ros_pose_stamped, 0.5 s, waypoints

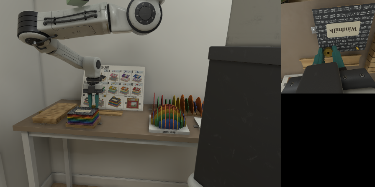R 694 76 63, 0 0 -100, 49 87 0, 25. Base. Camera -209 325 372, 83 -50 -25, -51 -86 4
pose: {position: {x: 0.6938, y: 0.0763, z: 0.0627}, orientation: {x: -0.251, y: -0.968, z: 0.000, w: 0.000}}
gripper: {position: 0.0246}
base: {forward: 0.0000, left: 0.0000, turn_left: 0.000}

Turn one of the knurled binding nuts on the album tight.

pose: {position: {x: 0.6940, y: 0.0763, z: 0.0641}, orientation: {x: -0.250, y: -0.968, z: 0.000, w: 0.000}}
gripper: {position: 0.0346}
base: {forward: -0.0001, left: -0.0001, turn_left: 0.000}
